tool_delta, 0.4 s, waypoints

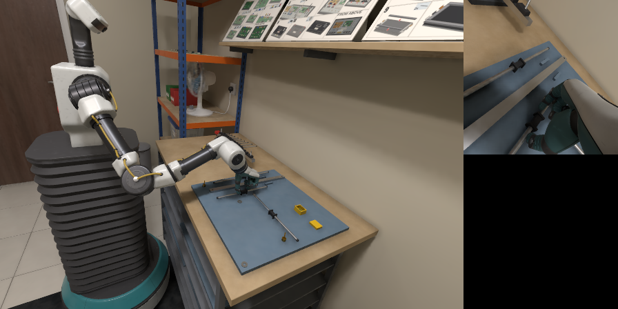R 94 507 755, 0 100 0, 72 0 69, 27, tips 15 18 125, 15 76 125, 6 44 74, -10 40 66, -21 39 59. Base. Camera 542, 4 42 91, 100 -9 0

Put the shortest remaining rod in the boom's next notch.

R500500501500500500493t500505500i500495500m500500500r500500500l500500500 B500500500
